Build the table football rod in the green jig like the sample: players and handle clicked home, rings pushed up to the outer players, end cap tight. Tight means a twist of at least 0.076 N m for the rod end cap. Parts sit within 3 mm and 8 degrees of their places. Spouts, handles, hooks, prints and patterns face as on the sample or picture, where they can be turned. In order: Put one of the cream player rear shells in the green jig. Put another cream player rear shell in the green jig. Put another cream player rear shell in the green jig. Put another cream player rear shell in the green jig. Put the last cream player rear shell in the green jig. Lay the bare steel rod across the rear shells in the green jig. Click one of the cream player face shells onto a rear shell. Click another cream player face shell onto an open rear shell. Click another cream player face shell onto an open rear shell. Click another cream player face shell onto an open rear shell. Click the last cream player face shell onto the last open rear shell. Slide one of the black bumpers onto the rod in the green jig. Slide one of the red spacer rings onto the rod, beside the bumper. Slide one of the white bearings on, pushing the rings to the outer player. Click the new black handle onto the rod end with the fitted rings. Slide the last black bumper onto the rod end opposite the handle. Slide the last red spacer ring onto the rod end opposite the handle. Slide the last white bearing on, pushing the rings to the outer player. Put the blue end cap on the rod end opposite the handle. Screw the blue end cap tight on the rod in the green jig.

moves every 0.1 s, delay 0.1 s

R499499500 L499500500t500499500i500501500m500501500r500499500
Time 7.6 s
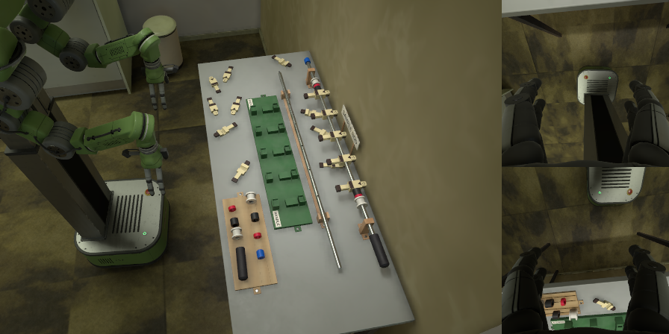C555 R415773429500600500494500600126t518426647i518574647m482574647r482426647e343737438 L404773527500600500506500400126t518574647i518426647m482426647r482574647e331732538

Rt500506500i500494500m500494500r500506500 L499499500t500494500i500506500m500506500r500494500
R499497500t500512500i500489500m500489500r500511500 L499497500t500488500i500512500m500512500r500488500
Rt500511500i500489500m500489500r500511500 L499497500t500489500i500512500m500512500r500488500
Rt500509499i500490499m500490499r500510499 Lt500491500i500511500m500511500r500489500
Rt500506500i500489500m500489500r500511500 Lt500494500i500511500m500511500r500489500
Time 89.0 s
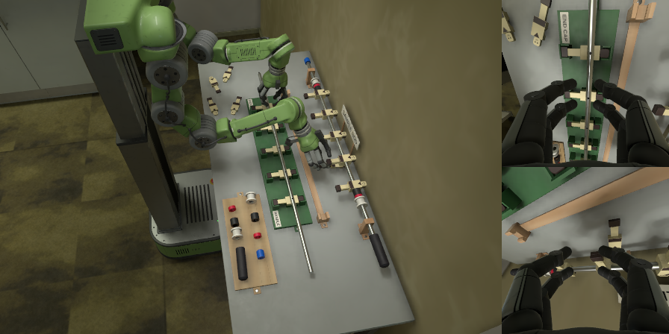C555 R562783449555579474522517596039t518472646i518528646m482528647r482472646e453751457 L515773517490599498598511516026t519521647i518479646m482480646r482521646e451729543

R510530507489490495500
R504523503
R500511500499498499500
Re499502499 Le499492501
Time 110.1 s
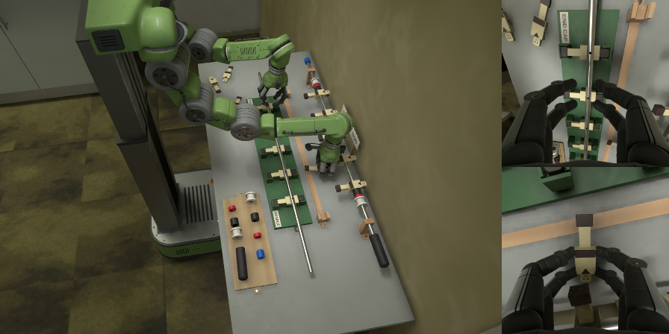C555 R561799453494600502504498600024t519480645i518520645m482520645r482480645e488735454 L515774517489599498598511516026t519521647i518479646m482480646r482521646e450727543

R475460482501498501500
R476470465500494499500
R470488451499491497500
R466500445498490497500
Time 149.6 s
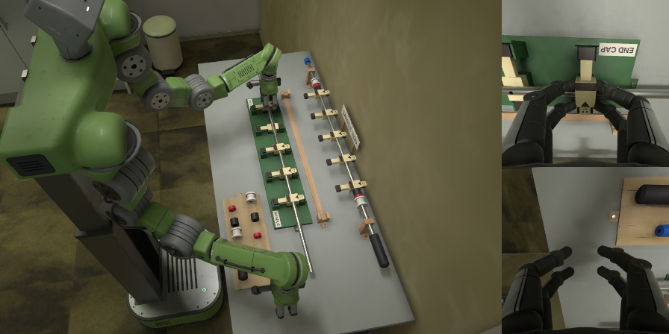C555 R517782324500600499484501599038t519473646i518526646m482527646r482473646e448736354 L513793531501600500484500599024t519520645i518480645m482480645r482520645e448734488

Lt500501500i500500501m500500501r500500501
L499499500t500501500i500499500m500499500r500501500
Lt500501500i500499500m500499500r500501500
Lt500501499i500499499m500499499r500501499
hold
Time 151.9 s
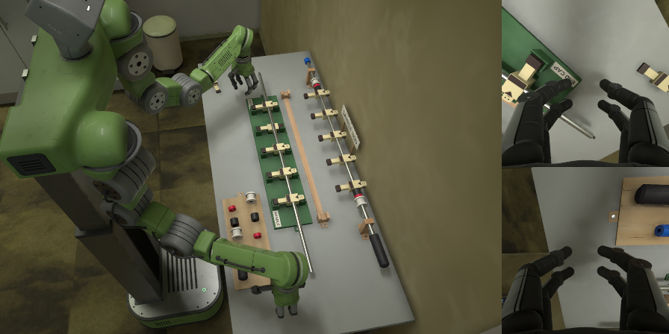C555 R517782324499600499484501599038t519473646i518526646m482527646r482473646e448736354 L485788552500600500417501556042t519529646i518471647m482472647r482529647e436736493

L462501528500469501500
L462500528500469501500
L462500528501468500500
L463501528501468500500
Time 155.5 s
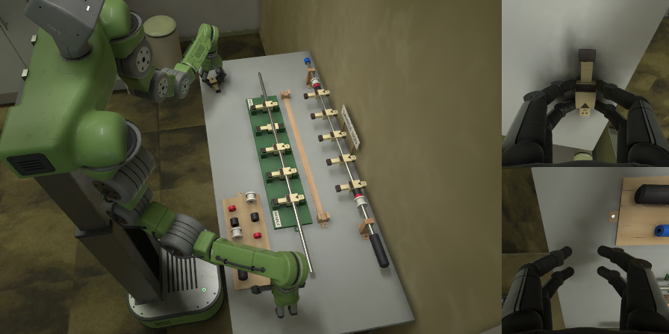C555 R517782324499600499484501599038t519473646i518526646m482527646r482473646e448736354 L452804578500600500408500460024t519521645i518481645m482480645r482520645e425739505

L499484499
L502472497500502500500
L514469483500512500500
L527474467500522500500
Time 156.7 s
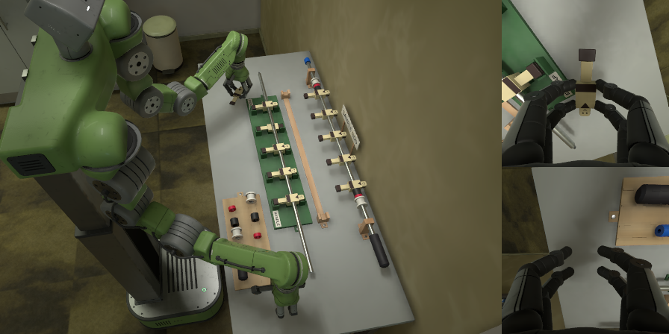C555 R517782324499600499484501599038t519473646i518526646m482527646r482473646e448736354 L483789541499600501410499544024t519521645i518481645m482480645r482520645e432741486

L539496453500532500500
L539496453500532500500
L540495453499532499500
L539496454499532499500
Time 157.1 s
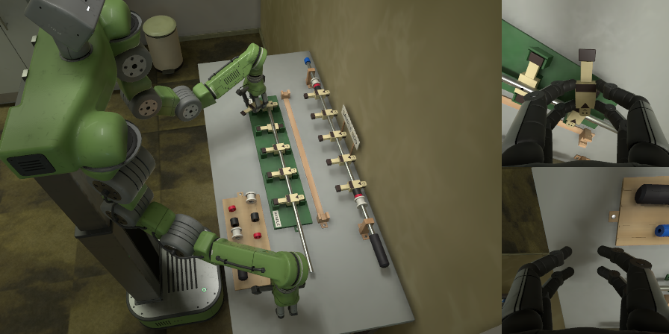C555 R517782324499600499484501599038t519473646i518526646m482527646r482473646e448736354 L501787521499600501441498581024t519521645i518481645m482480645r482520645e437740480

L534498459499528499500
L528501466499523500500
L517502480499514499500
L506503492499506499500
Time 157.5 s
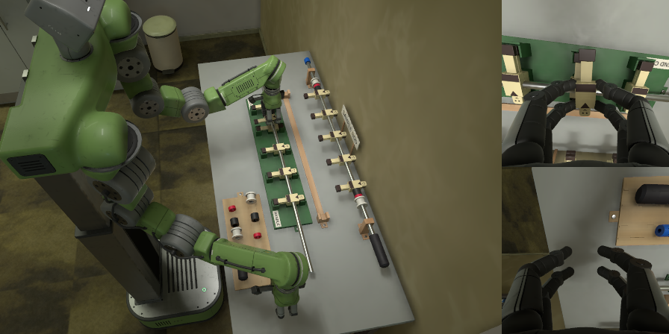C555 R517782324499600499484501599038t519473646i518526646m482527646r482473646e448736354 L516787504499600501479499598024t519521645i518481645m482480645r482520645e445737476

hold
L498500501
hold
hold
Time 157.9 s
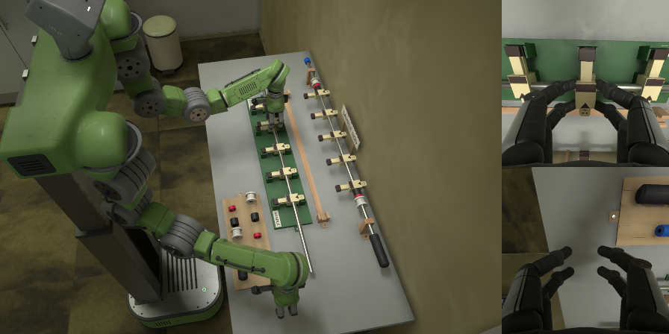C555 R517782324500600499484501599038t519473646i518526646m482527646r482473646e448736354 L518788502500600500484500599024t519521645i518481645m482480645r482520645e446737476

hold
L499506501501499500500
L498512501
L497513501
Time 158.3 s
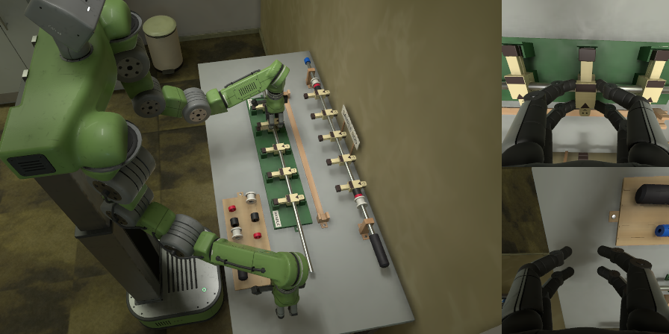C555 R517782324499600499484501599038t519473646i518526646m482527646r482473646e448736354 L517790502499600500483499599024t519521645i518481645m482480645r482520645e446737476

L498509501
L498507500
L499507500
L499508500
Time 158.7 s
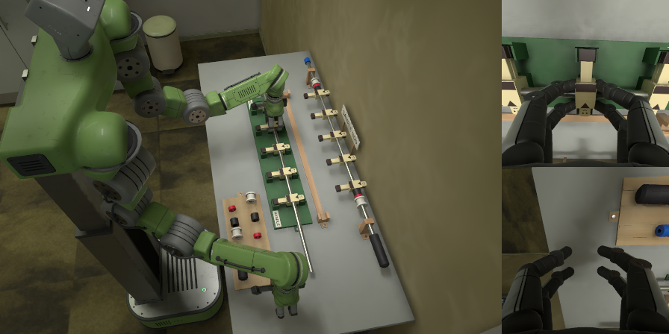C555 R517782324500600499484501599038t519473646i518526646m482527646r482473646e448736354 L517793502500600501483499599024t519520645i518480645m482480645r482520645e445739475

L498512500
L498516500
L498519500
L498519500
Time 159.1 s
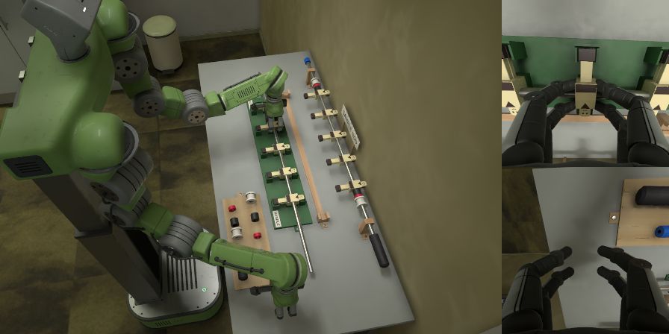C555 R516782323500600499484501599038t519473646i518526646m482527646r482473646e448736354 L517794502501600501483499599024t519520645i518480644m482480645r482520645e446739475

L498518500499500502500
L498514500
L498509500
L498505500
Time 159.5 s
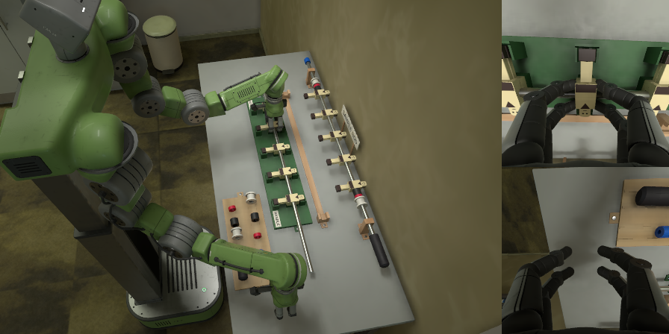C555 R516782323500600499484501599038t519473646i518526646m482527646r482473646e448736354 L517794502500600501483499599024t519520645i518481644m482480644r482520645e446739476

L498502500
L498501500
hold
hold
L499500500t500483494i500525490m500525490r500475490
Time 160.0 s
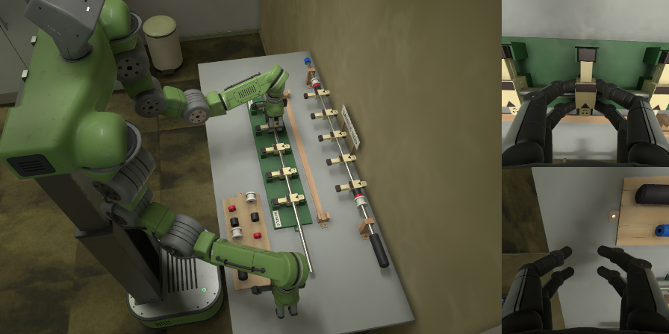C555 R517782324499600499484501599038t519473646i518526646m482527646r482473646e448736354 L517794502500600501483499599024t519520645i518480645m482480645r482520645e446739475

L499499500t501500500i500501500m500501500r500499500
Lt500501500i500499500m500499500r500501500
Lt500501500m500499500r500501500
Lt500501500i500499500m500499500r500501500
hold
R498500502500501500500i500501500m500501500r500499500 L498498500t500501499
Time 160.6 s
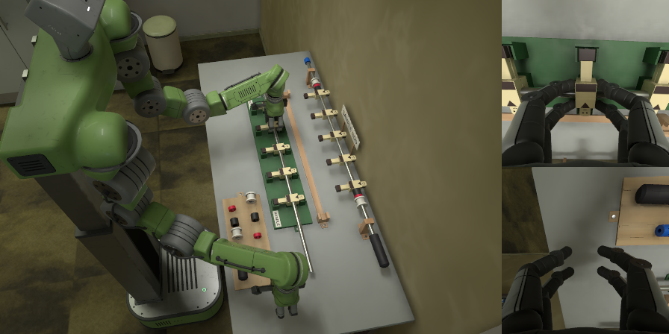C555 R517782324499600499484501599038t519473646i518526646m482527646r482473646e448736354 L517793502499600500483499599030t519523646i518478645m482477645r482523646e446739475

R496501514497508499500 L498489500i500500499m500500499
R492502528495516498500 L498477499r500500499
R488503542492524497500 L497466495
R486504551491530496500 L494461490t499501501i500497501m500497501r500502500
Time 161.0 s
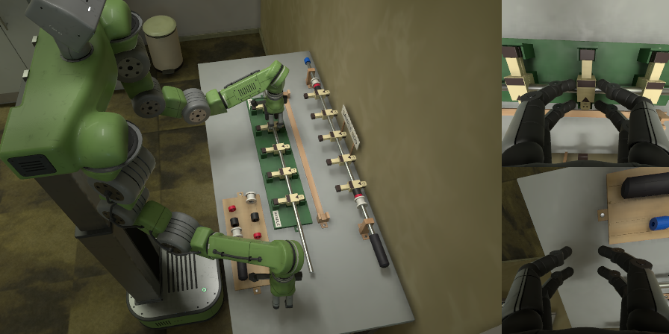C555 R515783332501600494501506600038t519473646i518527646m482528646r482472646e444739357 L517787502500600501483499599031t519524645i518478645m482477645r482523645e445738475

R486505555490533494500 L494465489t499502501i500496501r500503501
R486505555491533493500 L495473491t499502502i500496502m500496502
R486506556491533491500 L497485495t500502501r500502501
R486506556491533490500 Lr500502501
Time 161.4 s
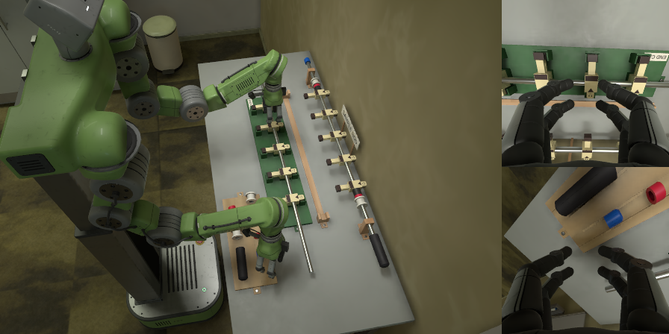C555 R509785354503597478547518587038t519473646i518527646m482528646r482472646e434744364 L515774498500600501483499599037t518526646i518474646m482474646r482526646e445733474

R486507556492532489500 L500499499
R486506556492532488500
R486506556492532486500
R486506555493531485500
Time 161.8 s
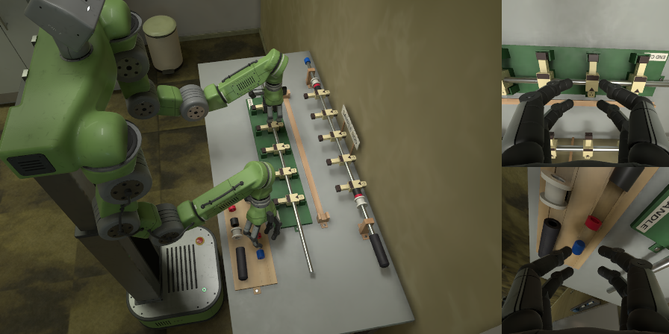C555 R503787378506592462583516553038t519473646i518527646m482528646r482472646e432747368 L515773498499600500483499599038t519527646i518473647m482473647r482527647e445732474

R487505549494527486500
R489504541495522488500
R493502526497514492500
R497500511499507496500
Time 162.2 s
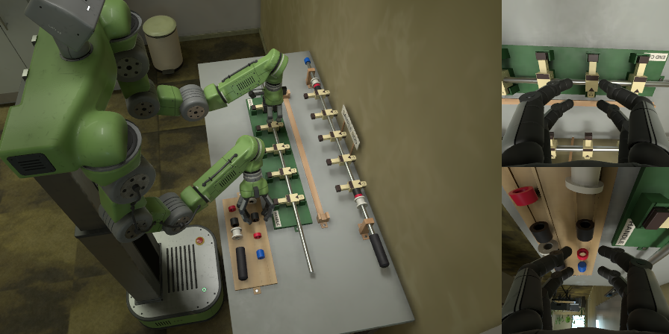C555 R499789397508587451598502519038t519473646i518527646m482528646r482472646e436745375 L515774498499600500483499599038t519527646i518473647m482473647r482527647e445732474

R498500502
R499499500
hold
hold
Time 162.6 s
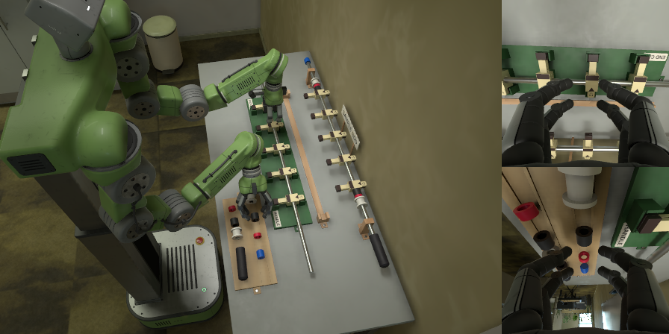C555 R498789399508586450599500515038t519473646i518527646m482528646r482472646e437744377 L515773498499600500483499599038t519527646i518473647m482473647r482527647e445732474

hold
hold
R499500499
R499500498
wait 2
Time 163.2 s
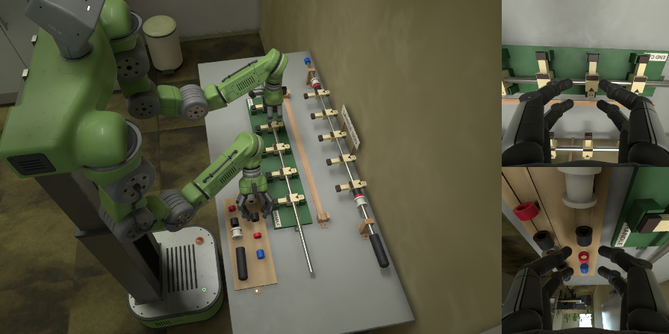C555 R498789398508586450599500515038t519473646i518527646m482528646r482472646e437744377 L515774498499600500483500599038t519527646i518473647m482473647r482527647e445732474

R499500499
hold
R500501499
R499507498501501500500
R498515498e499505499
R498516498
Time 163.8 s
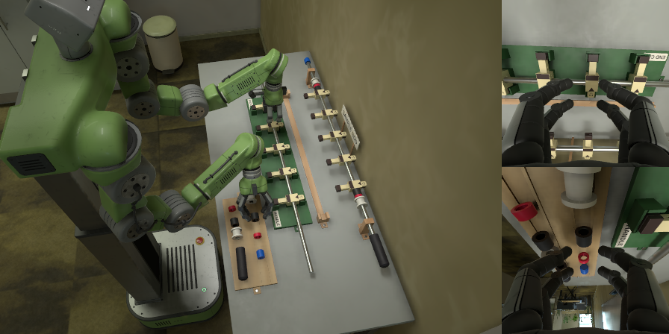C555 R498791398507587450599500515038t519473646i518527646m482528646r482472646e437745377 L515774498499600500483500599038t519527646i518473647m482473647r482527647e445732474

R499514499
R499511499
R499507500
R499503499
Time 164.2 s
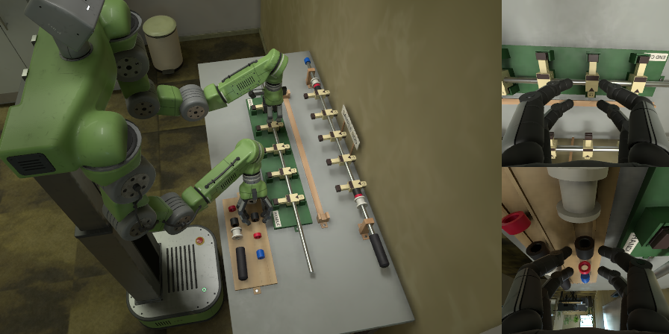C555 R498797398507587451599500514038t519473646i518527646m482528646r482472646e437747376 L515774498499600500483500599038t519527646i518473647m482473647r482527647e445732474

R499501499
hold
hold
Rt500503500i500498500m500497500r500502500
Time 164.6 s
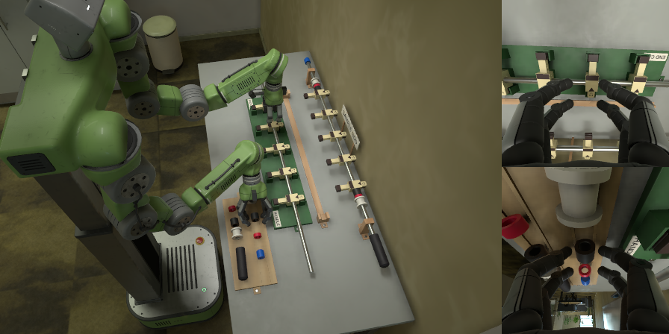C555 R498798398507587451599500514038t519473646i518527646m482528646r482472646e437747376 L515774498499600500483500599038t519527646i518473647m482473647r482527647e445732474

Rt500508500i500492500m500492500r500508500
Rt500512500i500489500m500488500r500512500
Rt500510500i500489500m500489500r500512500
Rt500508497i500488496m500488496r500512496
Rt500520490i500469485m500473486r500526486
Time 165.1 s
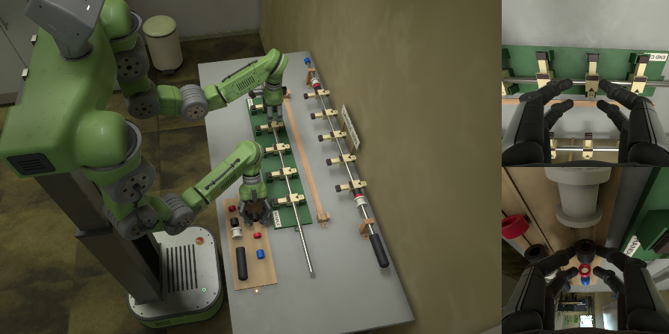C555 R498798398507587451599500514025t519481647i518521647m482518647r482482647e437747376 L515774498499600500483500599038t519527646i518473647m482473647r482527647e445732474

Rt500531481i500455471m500462474r500537474
Rt500532481m500470478r500530479
Rt500535480i500453469m500470479r500530480
Rt500534481
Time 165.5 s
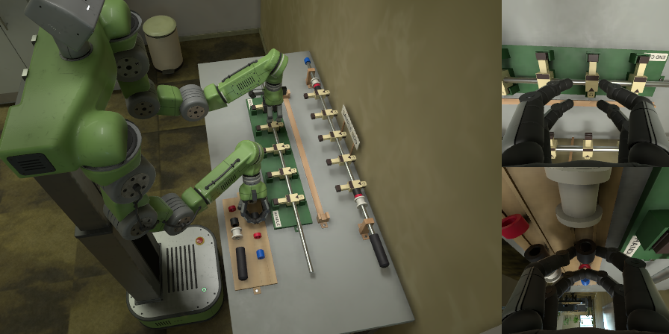C555 R498798398507587451599500514022t519482646i518520646m482504640r482495640e437747376 L515774498499600500483500599038t519527646i518473647m482473647r482527647e445732474

hold
R500497499
R502487496
R507477489
R518478474
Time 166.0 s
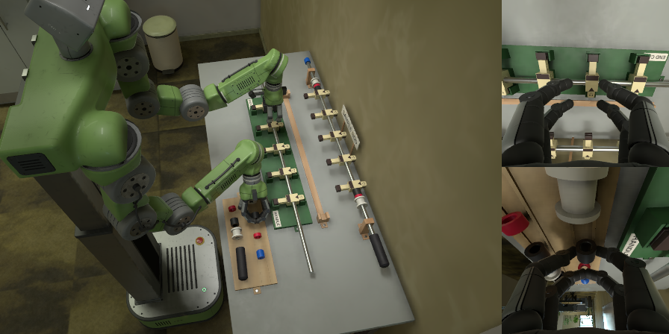C555 R499796397507587451599500514022t519483646i518520646m482505641r482495641e437747376 L515774498499600500483500599038t519527646i518473647m482473647r482527647e445732474

R530483459
R537487451
R539489450499499500500
R539491449
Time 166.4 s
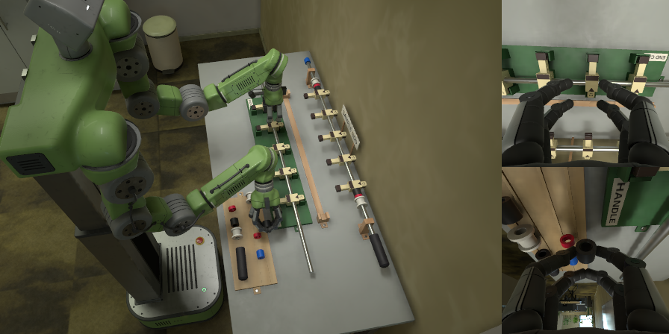C555 R510788383507587451599500514021t519483646i518520646m482505641r482495641e440745374 L515773498499600500483500599038t519527646i518473647m482473647r482527647e445732474

R539491449
R538490450
R538491450
R539495450
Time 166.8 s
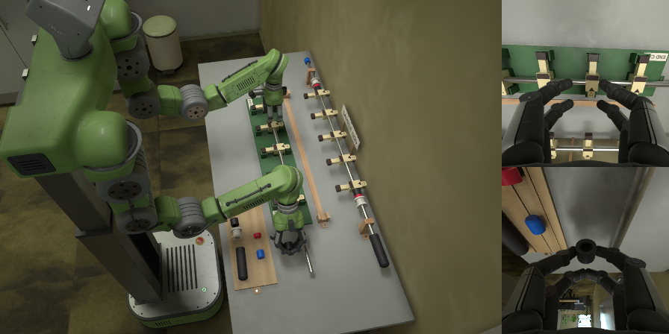C555 R527785361506587451599501515021t519483646i518520646m482505641r482495641e449744371 L515774498499600500483500599038t519527646i518473647m482473647r482527647e445732474

R537502452500499499500
R528516464
R517528477
R507523490
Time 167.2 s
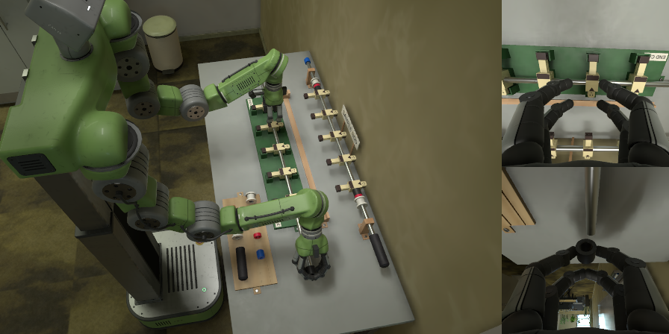C555 R542787342507587451599501515021t519483645i518520646m482505641r482495641e461742367 L515774497499600500483499599038t519527646i518473647m482473647r482527647e445732474

R501511498
hold
R498501501
hold
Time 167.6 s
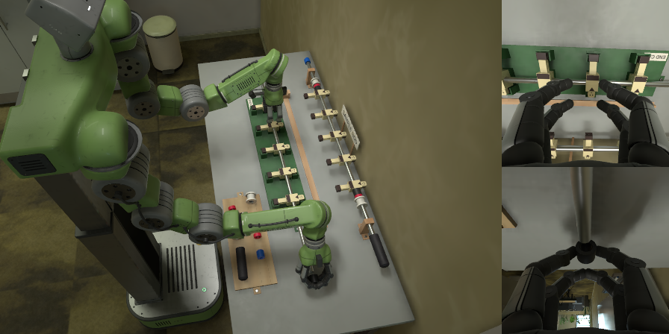C555 R544793340507587451599500515021t519483646i518520646m482505641r482495641e462743366 L515773497499600500483499599038t519527646i518473647m482473647r482527647e445732474

hold
R500500500
hold
R499499501
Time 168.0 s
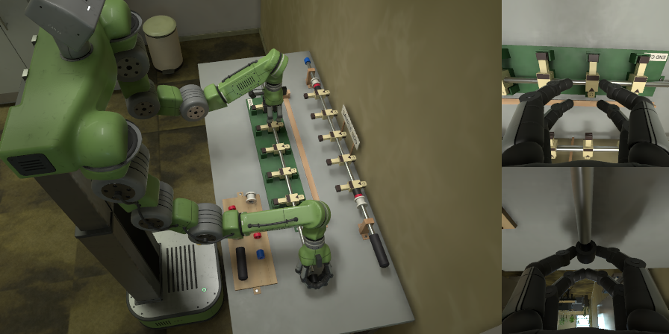C555 R544793340508587451599500516021t519483646i518520646m482505641r482495641e462743366 L515774497499600500483499599038t519527646i518473647m482473647r482527647e445732474

R498499503499499500500
R497500506
R497501508500499500500
R498500508
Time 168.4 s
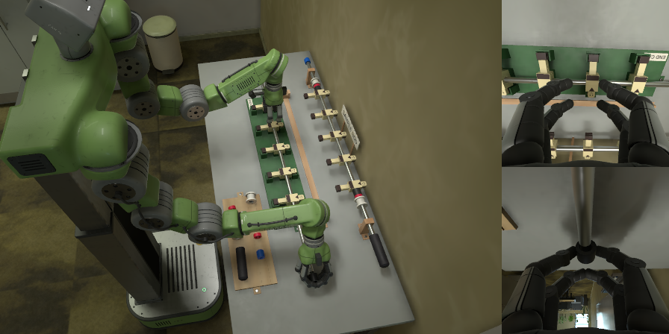C555 R543794341508586450599500517021t519483646i518520646m482505641r482495641e461743367 L515773497499600500483499599038t519527646i518473647m482473647r482527647e445732474

R498499508
R498499510t500533482i500452468r500530479
R496499517
R495499524
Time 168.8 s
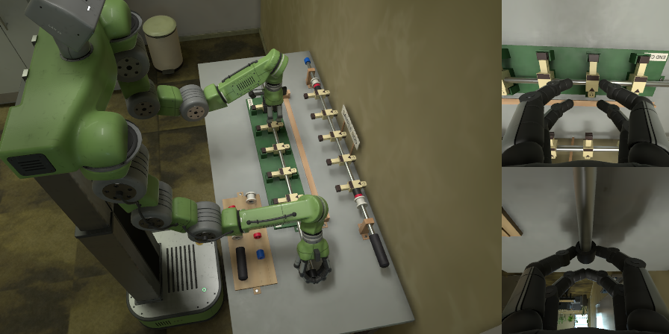C555 R543794345508586450599500517022t519483646i518520646m482505641r482495641e461743368 L515773497499600500483499599038t519527646i518473647m482473647r482527647e445732474

R494499530
R494499530
R496499521
hold
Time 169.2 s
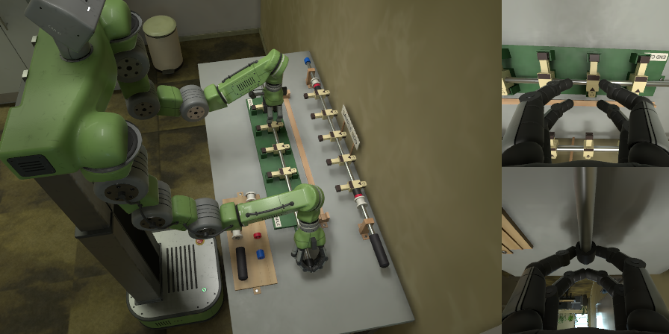C555 R541794354508586450599500517022t519483646i518520646m482505641r482495641e460744371 L515773497499600501483499599038t519527646i518473647m482473647r482527647e445732474

hold
hold
R499500500t500526487i500461478m500476485r500523485
Rt500509497i500485495m500491496r500509496
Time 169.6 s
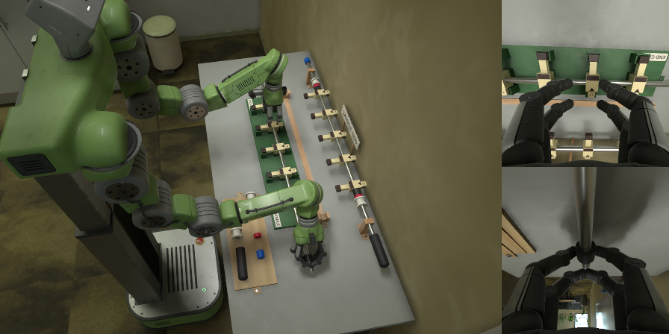C555 R541794357508586450599500517022t519482646i518520646m482505641r482495641e460743372 L515773497499600500483499599038t519527646i518473647m482473647r482527647e445732474

R499499499t500499500i500500501m500500501r500500501
R499499498t500499500i500501500m500501500r500499500
Rt500499499i500501499m500501499r500499499
Rt500499500i500502499m500501499r500499499
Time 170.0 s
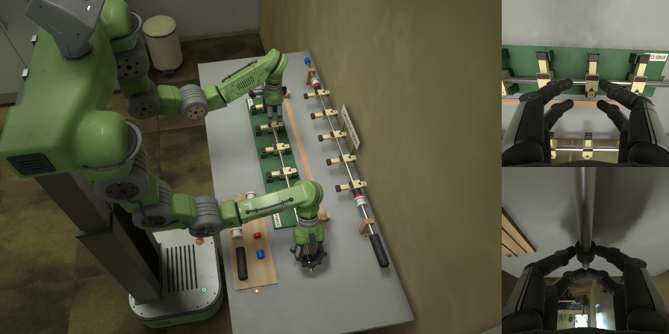C555 R541794357508586450599500517026t519480646i518522647m482507642r482493642e460743372 L515774498499600500483500599038t519527646i518473647m482473647r482527647e445732474

Rt500495500i500505500m500508501r500492501
Rt500491500i500508500m500515503r500485503
Rt500493500i500505500m500516504r500484504
Rt500497500i500501500m500513503r500487503
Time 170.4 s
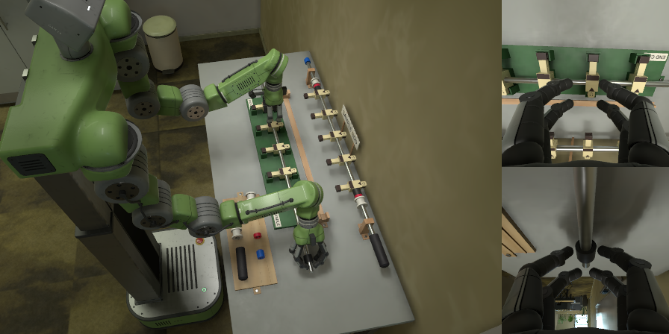C555 R541794356508586450599500517039t519473646i518528646m482516643r482484643e460743372 L515773498499600500483499599038t519527646i518473647m482473647r482527647e445732474

R499497500t500501500i500498500m500507502r500493502
R498487500
R494477503r500498501
R478482512501500500500t500501501m500501501r500499501
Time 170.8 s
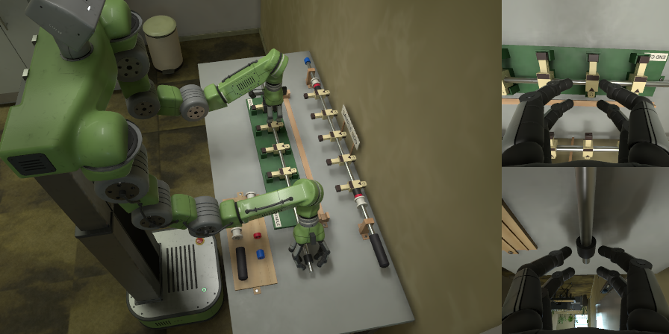C555 R541790356508586451599500517038t519473646i518527646m482526646r482474646e460743372 L515774498499600500483499599038t519527646i518473647m482473647r482527647e445732474

R460493522502500500500
R450501528502500500500 L498499500
R448503529502500501500
R448505529502500501500
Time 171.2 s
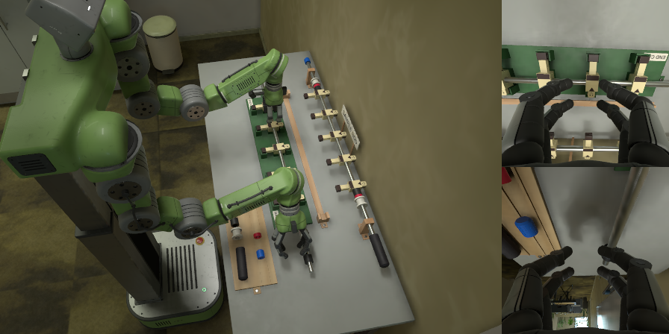C555 R525787366509588453598499518037t519474647i518527646m482527647r482473647e449746372 L515773498499600500483499599038t519527646i518473647m482473647r482527647e445732474

R450505529503501501500
R455505526
R463504521502500502500
R476503513
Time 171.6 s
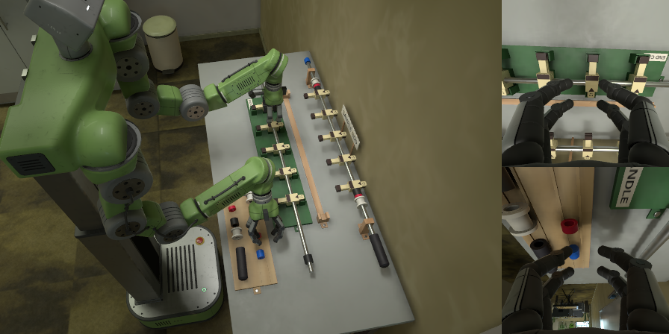C555 R505789377509589456598499517037t519474647i518527646m482527647r482473647e434748369 L515774498499600500483500599038t519527646i518473647m482473647r482527647e445732474

R488502506
R495501502
hold
hold
